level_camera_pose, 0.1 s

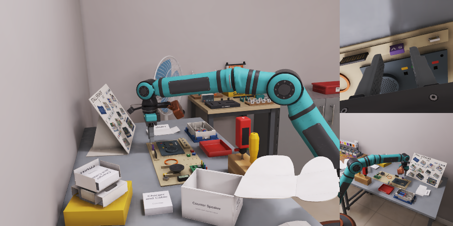R -101 447 1249, 0 100 0, -18 0 98, 38. Camera 515, -1 26 97, 100 4 0
R475612562500600500482500598038

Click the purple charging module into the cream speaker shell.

R475616562
